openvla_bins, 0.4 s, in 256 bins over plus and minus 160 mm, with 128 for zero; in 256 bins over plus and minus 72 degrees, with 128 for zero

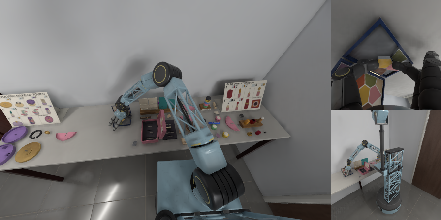R -418 96 1059, -32 56 77, -57 54 -63, 32, tips 0 -30 158, 30 110 169, 0 25 160, -30 106 171. Base. Camera 1704, 0 -63 -78

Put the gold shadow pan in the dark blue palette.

129 130 131 128 128 128 29 128 128 128 128 128 128 128 128 128 128 128 128 128 128 128
